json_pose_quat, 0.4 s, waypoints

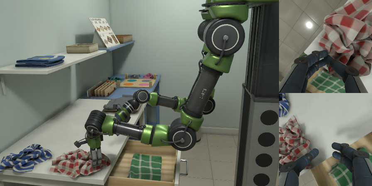R 566 -27 906, 47 -1 -88, -44 -87 -23, 30, tips 0 -24 145, 12 23 146, -12 23 147. L 591 175 850, 0 0 -100, 61 -79 0, 0, tips 0 5 145, 12 -4 147, -12 -4 146. Base. Camera 179 1081 1451, 21 -94 -28, -98 -21 -3
{"right": {"position": [0.566, -0.027, 0.906], "rotation": [0.059, -0.937, 0.252, -0.235], "gripper": 0.030, "thumb": [0.000, -0.024, 0.145], "index": [0.012, 0.023, 0.146], "middle": [-0.012, 0.023, 0.147]}, "left": {"position": [0.591, 0.175, 0.850], "rotation": [0.000, 0.946, 0.324, -0.001], "gripper": 0.000, "thumb": [0.000, 0.005, 0.145], "index": [0.012, -0.004, 0.147], "middle": [-0.012, -0.004, 0.146]}, "base": [0.000, 0.000, 0.000]}

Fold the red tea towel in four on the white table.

{"left": {"position": [0.579, 0.191, 0.895], "rotation": [0.011, 0.941, 0.336, 0.033], "thumb": [0.000, -0.022, 0.128], "index": [0.012, 0.017, 0.135], "middle": [-0.012, 0.016, 0.136]}}
